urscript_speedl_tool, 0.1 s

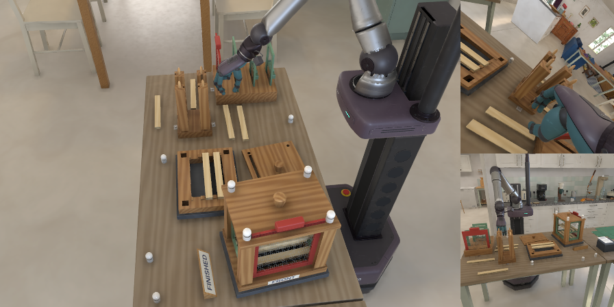R -5 933 1231, 0 100 -1, -99 0 -14, 26, tips 15 26 124, 24 68 126, 6 67 125, -10 40 66, -22 39 60. Base. Camera 1915, 0 72 70, 100 0 0

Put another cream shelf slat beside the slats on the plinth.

speedl(in_tool([0.000, 0.005, 0.194, 0.00, 0.00, 0.00]), a=5)
rq_move(186)
set_thumb([0.000, 0.000, 0.000])
set_index([0.000, 0.000, 0.000])
set_middle([0.000, 0.000, 0.000])
set_ring([0.000, 0.000, 0.000])
set_little([0.000, 0.000, 0.000])
set_base([0.000, 0.000, 0.00])
